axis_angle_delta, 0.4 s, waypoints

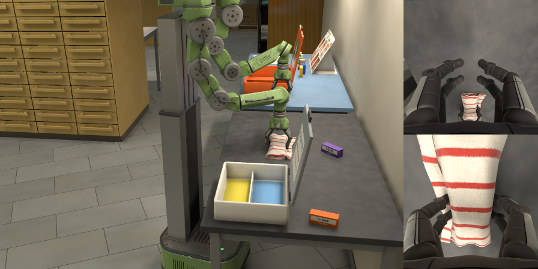R 389 24 19, 0 0 -100, -99 -17 0, 69, tips 18 -44 147, 18 41 147, -18 41 147, -18 -43 147. L 325 369 160, 0 0 -100, 99 17 0, 25, tips 18 21 146, 18 -21 147, -18 -21 147, -18 21 147. Base. Camera 790 -1925 939, -35 85 -40, 93 37 -3

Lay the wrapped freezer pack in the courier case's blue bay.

right position: 0.1 0.0 2.1; gripper: 5.2; thumb: 0.0 2.2 -0.4; index: 0.0 -3.2 -0.8; middle: 0.0 -3.1 -0.8; ring: 0.0 3.1 -0.7
left position: 0.0 0.0 0.0; gripper: 2.6; thumb: 0.0 0.0 0.0; index: 0.0 -0.1 0.0; middle: 0.0 0.0 0.0; ring: 0.0 0.0 0.0
base: 0.0 0.0 0.0
